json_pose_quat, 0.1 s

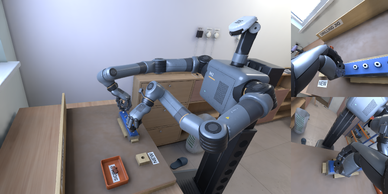R 600 -151 117, -3 1 -100, -93 36 3, 20, tips 17 28 123, 25 66 125, 6 64 124, -14 43 57. L 564 34 115, 1 -1 -100, -82 -58 -1, 20, tips 17 -28 124, 25 -65 125, 6 -64 124, -14 -43 56. Base. Camera 711 678 637, -25 -85 -46, -97 22 12
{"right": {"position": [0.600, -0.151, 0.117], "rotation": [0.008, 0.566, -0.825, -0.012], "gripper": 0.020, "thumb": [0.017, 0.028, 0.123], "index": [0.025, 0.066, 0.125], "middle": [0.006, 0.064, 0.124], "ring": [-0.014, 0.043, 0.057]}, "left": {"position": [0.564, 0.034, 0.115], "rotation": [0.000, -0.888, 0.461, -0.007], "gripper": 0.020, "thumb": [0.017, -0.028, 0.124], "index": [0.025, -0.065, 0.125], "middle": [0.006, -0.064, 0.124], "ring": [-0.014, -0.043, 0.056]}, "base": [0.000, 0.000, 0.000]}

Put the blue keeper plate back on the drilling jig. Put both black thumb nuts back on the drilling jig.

{"right": {"position": [0.600, -0.150, 0.114], "rotation": [0.014, 0.566, -0.825, -0.006], "gripper": 0.005, "thumb": [0.018, 0.038, 0.121], "index": [0.024, 0.059, 0.123], "middle": [0.006, 0.062, 0.124], "ring": [-0.013, 0.042, 0.056]}, "left": {"position": [0.564, 0.035, 0.112], "rotation": [-0.014, -0.888, 0.460, -0.015], "gripper": 0.005, "thumb": [0.019, -0.039, 0.121], "index": [0.024, -0.057, 0.123], "middle": [0.006, -0.059, 0.123], "ring": [-0.013, -0.043, 0.056]}}
